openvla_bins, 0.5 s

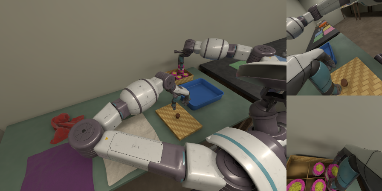R 348 -275 1264, 5 76 65, 8 -65 76, 51, tips 21 21 153, 30 92 155, 5 93 154. L 235 62 880, 6 76 65, -89 34 -32, 62, tips 21 -17 153, 30 -99 155, 6 -99 155. Base. Camera 773, -5 -76 -65

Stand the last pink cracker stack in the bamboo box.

56 136 129 131 175 168 78 128 128 128 128 128 128 128 128 128 128 128 128 128 128 128 133 128 128 128 128 128 128 128 128 128 128 128 128
